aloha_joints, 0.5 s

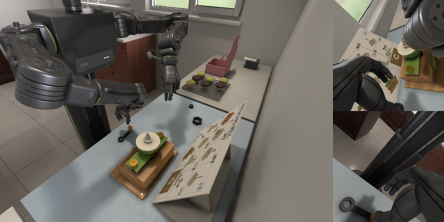R joints 89 21 -119 106 121 -68 -107, 312 -50 95, -1 -1 -100, -100 6 1, 38, tips 13 14 104, 20 65 105, 5 65 105, -8 34 56, -18 33 50. L joints 96 45 -97 119 74 -53 33, 475 59 247, -2 1 -100, -68 74 2, 47, tips 12 -9 104, 20 -69 106, 6 -69 105, -9 -33 56, -18 -33 49. Torso joints 770. Base. Camera 771 -409 591, -42 67 -62, 83 56 4
[1.669, 0.784, -1.697, 2.070, 1.283, -0.931, 0.573, 0.58, 0.012, -0.009, 0.104, 0.020, -0.069, 0.106, 0.006, -0.069, 0.105, -0.009, -0.033, 0.056, -0.018, -0.033, 0.049, 1.556, 0.364, -2.073, 1.841, 2.115, -1.193, -1.862, 0.47, 0.013, 0.014, 0.104, 0.020, 0.065, 0.105, 0.005, 0.065, 0.105, -0.008, 0.034, 0.056, -0.018, 0.033, 0.050, 0.770, 0.000, 0.000, 0.000]

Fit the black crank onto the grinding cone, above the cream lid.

[1.739, 1.093, -1.687, 2.253, 1.411, -0.945, 0.407, 0.59, 0.012, -0.009, 0.104, 0.020, -0.069, 0.106, 0.006, -0.069, 0.105, -0.009, -0.033, 0.056, -0.018, -0.033, 0.049, 1.520, 0.125, -2.077, 1.675, 2.107, -1.314, -2.059, 0.47, 0.013, 0.014, 0.104, 0.020, 0.064, 0.105, 0.005, 0.065, 0.105, -0.008, 0.034, 0.056, -0.018, 0.033, 0.050, 0.769, 0.000, 0.000, 0.000]
